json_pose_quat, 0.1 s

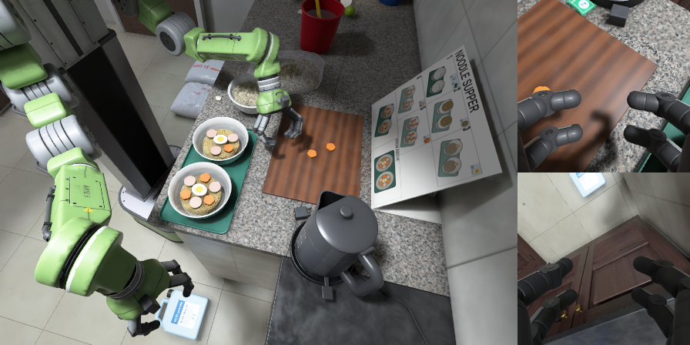R 534 -424 915, 17 -5 -99, 28 96 0, 59, tips 18 -38 147, 18 37 147, -18 37 147, -18 -37 147. L 567 63 888, 47 -39 -79, -64 -77 0, 40, tips 18 28 131, 18 -28 131, -18 -28 131, -18 28 131. Base. Camera 714 -385 1488, -23 46 -86, 89 45 1
{"right": {"position": [0.534, -0.424, 0.915], "rotation": [0.085, 0.139, 0.987, -0.012], "gripper": 0.059, "thumb": [0.018, -0.038, 0.147], "index": [0.018, 0.037, 0.147], "middle": [-0.018, 0.037, 0.147], "ring": [-0.018, -0.037, 0.147]}, "left": {"position": [0.567, 0.063, 0.888], "rotation": [0.110, 0.890, -0.324, 0.302], "gripper": 0.040, "thumb": [0.018, 0.028, 0.131], "index": [0.018, -0.028, 0.131], "middle": [-0.018, -0.028, 0.131], "ring": [-0.018, 0.028, 0.131]}, "base": [0.000, 0.000, 0.000]}

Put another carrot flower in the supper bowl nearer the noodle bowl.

{"right": {"gripper": 0.060, "index": [0.018, 0.038, 0.147], "middle": [-0.018, 0.038, 0.147], "ring": [-0.018, -0.038, 0.147]}, "left": {"position": [0.606, 0.087, 0.888], "rotation": [0.129, 0.865, -0.390, 0.287]}}
